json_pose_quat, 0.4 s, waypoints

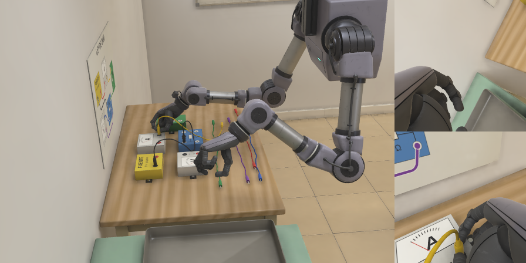R 638 -288 55, 35 52 -78, 70 -70 -14, 3, tips 16 35 108, 22 62 111, 5 45 62, -12 43 55, -28 40 51. L 460 362 205, 21 38 -90, -96 24 -12, 10, tips 15 -29 108, 22 -64 109, 5 -44 74, -11 -40 66, -27 -38 59. Base. Camera 505 1578 918, -1 -91 -42, -100 4 -6
{"right": {"position": [0.638, -0.288, 0.055], "rotation": [0.188, -0.879, -0.341, -0.275], "gripper": 0.003, "thumb": [0.016, 0.035, 0.108], "index": [0.022, 0.062, 0.111], "middle": [0.005, 0.045, 0.062], "ring": [-0.012, 0.043, 0.055], "little": [-0.028, 0.040, 0.051]}, "left": {"position": [0.460, 0.362, 0.205], "rotation": [0.204, -0.609, 0.762, 0.083], "gripper": 0.010, "thumb": [0.015, -0.029, 0.108], "index": [0.022, -0.064, 0.109], "middle": [0.005, -0.044, 0.074], "ring": [-0.011, -0.040, 0.066], "little": [-0.027, -0.038, 0.059]}, "base": [0.000, 0.000, 0.000]}

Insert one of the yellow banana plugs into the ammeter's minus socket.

{"right": {"position": [0.640, -0.287, 0.081], "rotation": [0.192, -0.880, -0.336, -0.277], "gripper": 0.000, "thumb": [0.015, 0.039, 0.108], "index": [0.022, 0.061, 0.109], "middle": [0.005, 0.044, 0.074], "ring": [-0.012, 0.040, 0.067], "little": [-0.027, 0.038, 0.060]}, "left": {"gripper": 0.011, "thumb": [0.014, -0.028, 0.108], "index": [0.023, -0.065, 0.109], "ring": [-0.012, -0.040, 0.065]}}
